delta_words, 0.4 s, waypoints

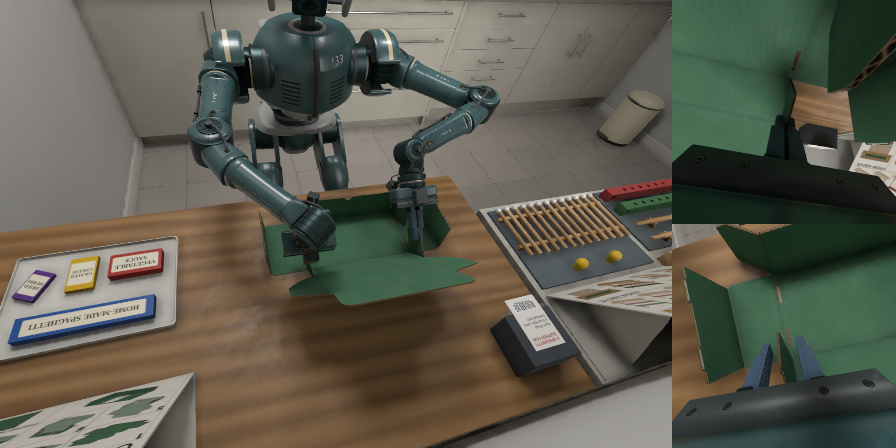R -10 651 446, -8 91 40, 97 -1 23, 33. L 271 635 499, 18 66 -73, 97 0 24, 2. Base. Camera 712, 8 77 63, 99 -10 0

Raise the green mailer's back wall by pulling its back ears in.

R left 1 down 14 away 11 tipnear 1 ccw 1 close 25 L left 1 down 7 away 1 tipaway 1 close 2
